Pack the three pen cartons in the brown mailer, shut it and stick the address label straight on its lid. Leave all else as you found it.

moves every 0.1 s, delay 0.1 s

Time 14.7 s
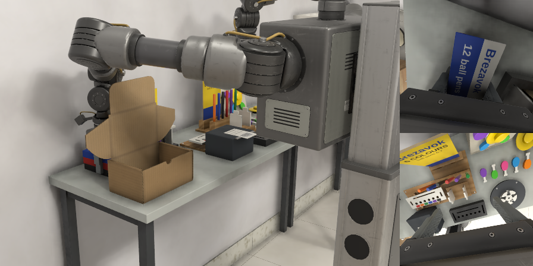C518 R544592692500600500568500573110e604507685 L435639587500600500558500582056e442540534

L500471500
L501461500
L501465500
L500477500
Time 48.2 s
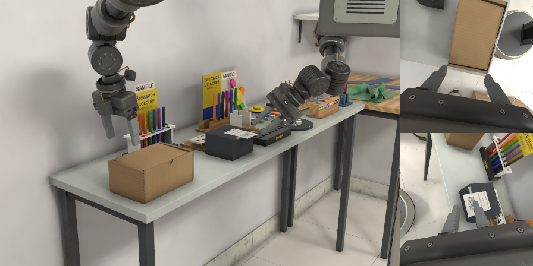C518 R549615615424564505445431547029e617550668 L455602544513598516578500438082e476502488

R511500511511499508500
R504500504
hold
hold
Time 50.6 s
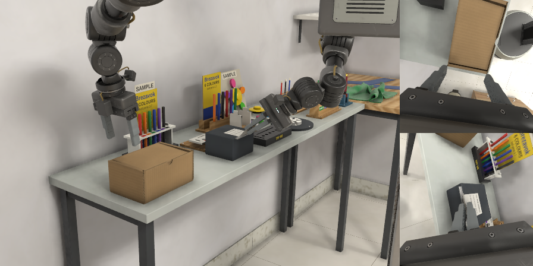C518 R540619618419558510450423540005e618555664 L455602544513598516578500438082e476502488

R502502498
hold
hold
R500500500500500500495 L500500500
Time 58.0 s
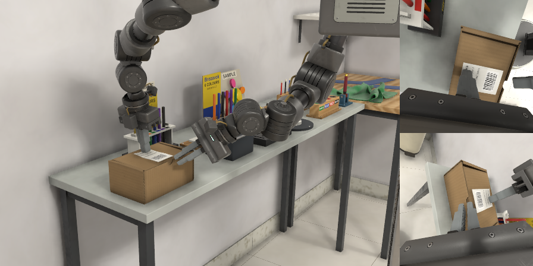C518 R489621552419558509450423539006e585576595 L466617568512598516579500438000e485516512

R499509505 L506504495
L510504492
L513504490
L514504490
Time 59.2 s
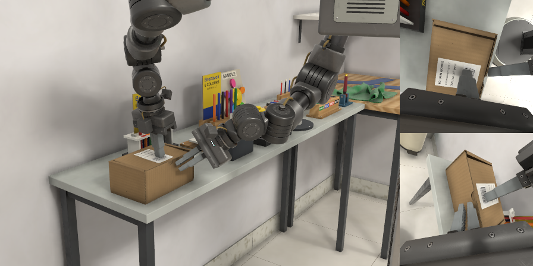C518 R489623553419558509449423539006e586576596 L477618559512598517579501438000e480515498

L507503495
hold
hold
hold
R506497498 L502495498
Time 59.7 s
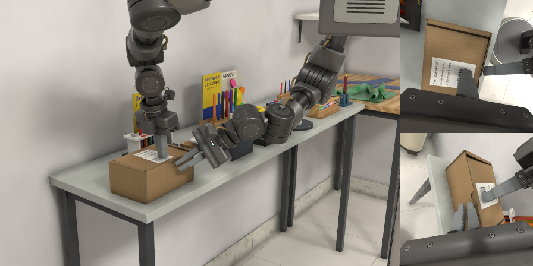C518 R489623553419558509449423539006e586576596 L479618558512598517579501438000e480515497

R514492497500500500518 L501486497500500499518
R526481502 L495473491
R534470510500500500540 L490464482500500500540
R538462517500500500540 L485460473500500500534
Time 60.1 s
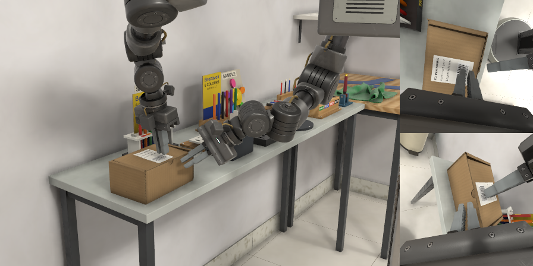C518 R496618554419558509449424540013e590578600 L478611555513598517579500438021e477509491

R537460521500500500539e525506511 L482462468500500500532e491469467
R529467519e533508497 L485471472
R521476514e533507488 L489479480
R511486508e521504489 L495489490
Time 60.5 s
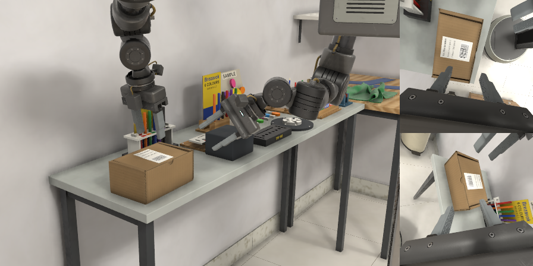C518 R509603561419559508449424540059e602580602 L471597544512598517579501438060e474499479

R504495504e508501494
Re501500497
hold
hold
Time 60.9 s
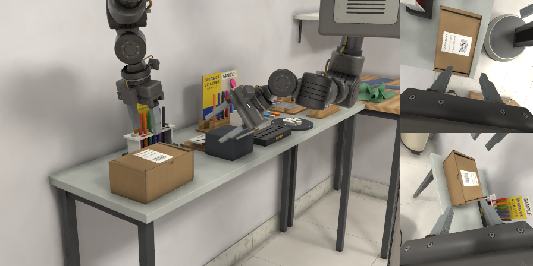C518 R511600562419558509449424539059e604581600 L470595542513598517579500438060e474498478

hold
R501499499
hold
R500500499
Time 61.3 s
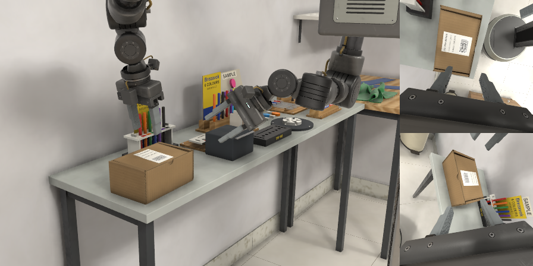C518 R511600562419558509449424540059e604581600 L470595542513598516579500438060e474498478

hold
hold
hold
hold
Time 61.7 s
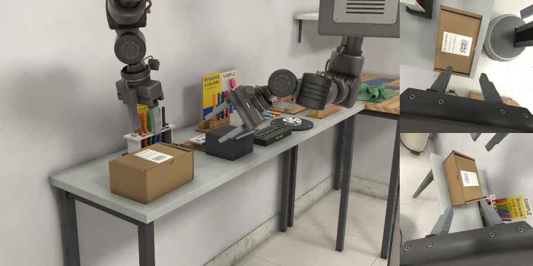C518 R511600562419558509449424540059e604581600 L470595542513598516579500438060e474498478

L500500500
hold
hold
hold
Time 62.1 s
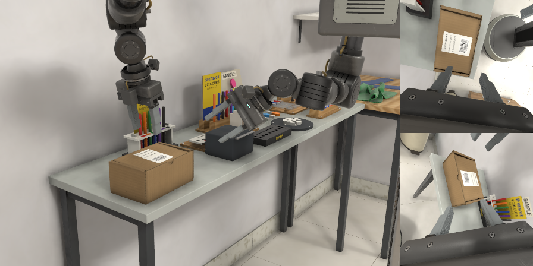C518 R511600562419558509449424540059e604581600 L470595542513598516579500438060e474498478

hold
hold
hold
hold
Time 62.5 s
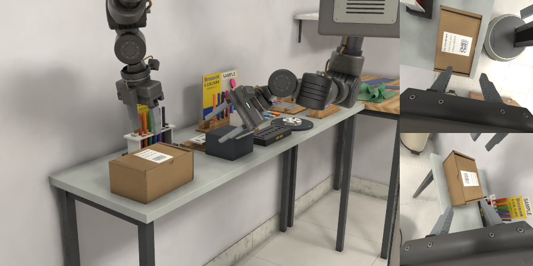C518 R511600562419558509449424540059e604581600 L470595542513598516579500438060e474498478

done
